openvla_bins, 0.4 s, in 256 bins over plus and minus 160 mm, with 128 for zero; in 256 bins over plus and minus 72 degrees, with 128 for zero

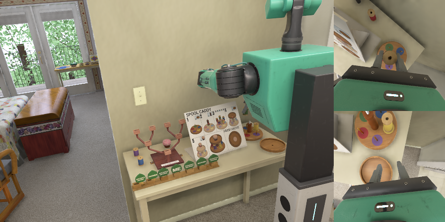R 708 97 1546, -18 73 67, 78 -31 54, 44. L 530 -3 1612, -23 75 62, 68 -33 65, 35. Base. Camera 849, -9 -92 -38

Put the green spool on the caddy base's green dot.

128 128 128 128 128 128 103 121 173 164 129 132 130 1 128 128 128
